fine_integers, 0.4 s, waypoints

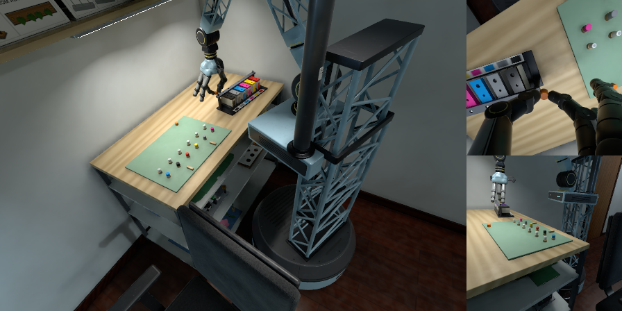R 602 99 958, 0 2 -100, 15 99 2, 12, tips 0 -19 175, 30 95 177, 0 16 178, -30 106 172. Base. Camera -406 684 1606, 60 -38 -70, -61 -79 -9
60191,9906,95780,2349,31302,347,1200,0,-1896,17534,3034,9468,17656,0,1635,17778,-3034,10576,17177,0,0,0

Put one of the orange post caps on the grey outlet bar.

61190,7946,95160,1769,31383,243,0,0,-814,17151,3034,9459,17662,0,-128,17091,-3034,10793,17070,-1,1,0
